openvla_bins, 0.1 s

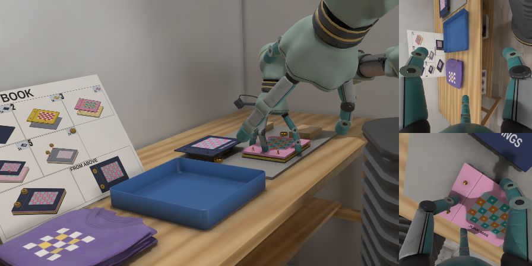R 193 36 1342, -4 99 11, 56 -7 82, 104, tips 0 -23 147, 70 35 147, -70 35 147. L 119 -40 658, -21 50 84, 93 38 1, 142, tips 0 82 147, 71 -41 147, -71 -41 147. Base. Camera 411, -5 -97 -24

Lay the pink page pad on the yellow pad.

128 128 128 128 128 128 159 128 128 128 128 128 128 128 128 128 128 128 128 128 128 128 255 128 128 128 128 128 128 128 128 128 128 128 128
